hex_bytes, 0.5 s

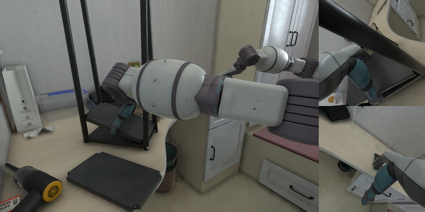R 383 313 1080, 0 100 0, -56 0 83, 119, tips 21 -14 152, 30 130 154, 6 130 155. L -154 312 688, -39 90 20, -25 11 -96, 119, tips 22 22 147, 30 -139 148, 6 -138 150. Camera 1168, 0 34 94, 100 1 0

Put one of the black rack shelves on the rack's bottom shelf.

80080080080080080000080080080080080080080080080086F81D93579AA427E0000800800800800800800800800800
